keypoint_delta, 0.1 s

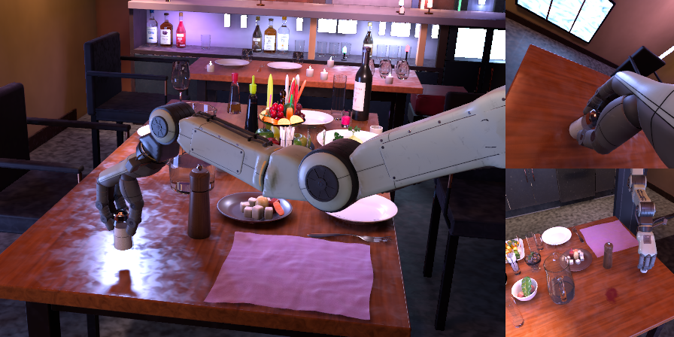R -246 560 1199, 0 100 0, -83 0 56, 29, tips 20 31 148, 27 79 150, 5 78 150, -16 73 145. Camera 639, 1 34 94, 100 -4 0

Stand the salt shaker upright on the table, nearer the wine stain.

R502518501485501510509500494t502518496i500488497m500494498r500500500
